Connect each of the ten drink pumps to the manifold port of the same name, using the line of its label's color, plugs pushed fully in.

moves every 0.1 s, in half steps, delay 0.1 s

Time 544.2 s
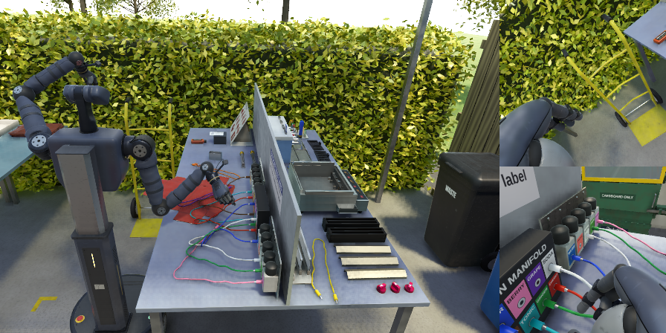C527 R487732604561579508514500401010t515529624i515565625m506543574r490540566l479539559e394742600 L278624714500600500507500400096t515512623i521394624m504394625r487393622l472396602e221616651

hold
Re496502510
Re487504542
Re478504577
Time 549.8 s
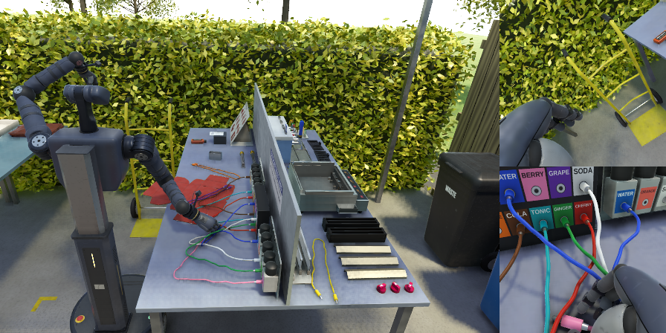C527 R465766595529581551585502448010t515529624i515565625m506543574r490540566l479539559e389730650 L278624714500600500507500400096t515512623i521394624m504394625r487393622l472396602e221616651

hold
R500504500
hold
Rt500503500i500497500
Rt500504500i500496500
hold
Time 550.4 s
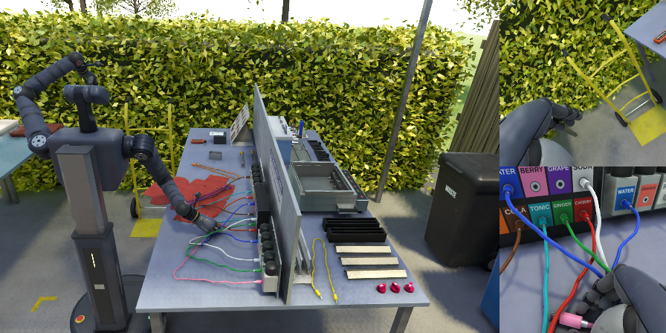C527 R464768595530581551585502448010t515529624i516565625m506543574r490540566l479539559e388730649 L278624714500600500507500400096t515512623i521394624m504394625r487393622l472396602e221616651

Rt499504500i500495500
Ri500495500
Rt499504500i500495500
Rt499499500
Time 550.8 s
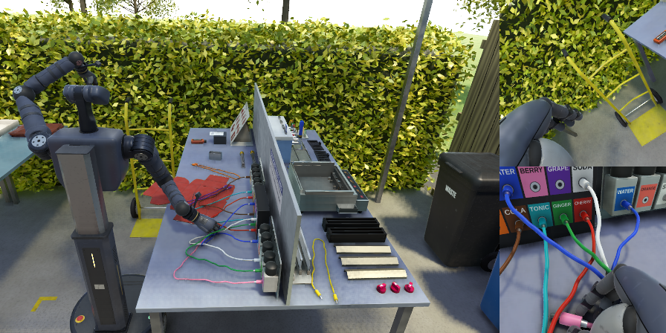C527 R465768595530581551585501448004t516533624i516560626m506543574r490540566l479539559e388730649 L278624714500600500507500400096t515512623i521394624m504394625r487393622l472396602e221616651

Rt501513496i502486495m500500499r500500499l500500499
Rt503526490i505473488m500500497r500500497l500500497
Rt504535483i507466481
Rm500500497r500500497l501500497
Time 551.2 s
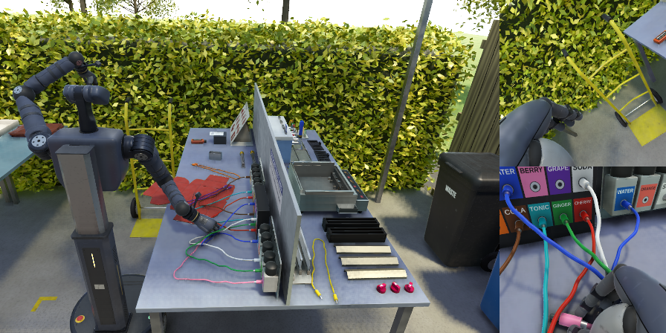C527 R465768595530581551585501448001t516534624i516557625m506543573r490540565l479539558e388730649 L278624714500600500507500400096t515512623i521394624m504394625r487393622l472396602e221616651

Rm500500497r500500497l501501498
Rm500500497l501501498
Rm500500497r500500497l500500498
Rt504534484m500500497l500500498
R498502500500502502500m500500497r500500497l500500498
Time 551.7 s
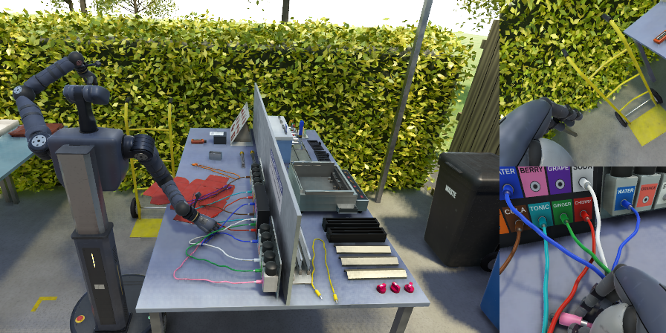C527 R464768595530581551585502448000t516535624i516557625m506544569r490540561l479540555e388730649 L278624714500600500507500400096t515512623i521394624m504394625r487393622l472396602e221616651

R492494488498504500500e491506494
R488480478498506498500i507466481m500500497r500501497l500501498e482512487
R491460482499510496500t503531486i506469484
R499444496501514496500t502524491i504476490m500500497
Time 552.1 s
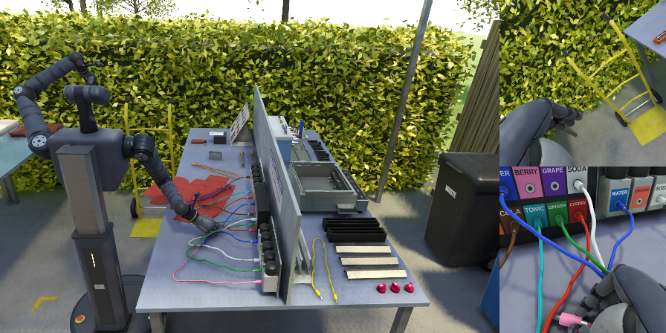C527 R464767594531581550584501446000t516535624i516557625m506544566r490540558l479540553e386732648 L278624714500600500507500400096t515512623i521394624m504394625r487393622l472396602e221616651

R505438505507522495500t501516495i503483494m500501498r499501499l500501499
R510440510510528492500
R514444513508530491500t502521492i502479491r499501499
R516446513505532495500t503525490i503477489r500502499e527436564
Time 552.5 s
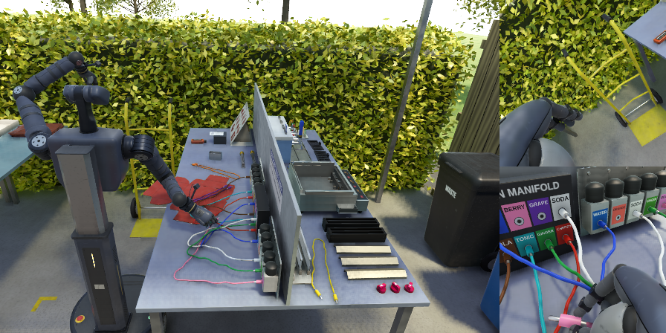C527 R464753593543578546574499433001t514534625i517557626m506545562r490542556l478542551e389726655 L278624714500600500507500400096t515512623i521394624m504394625r487393622l472396602e221616651

R518454513500534502500t504528488i501474487
R522464512494532509500t507531486i496474486r500501500
R522470512491530515500t511534484i502470483
R523470510491530517500t513535482i505469482
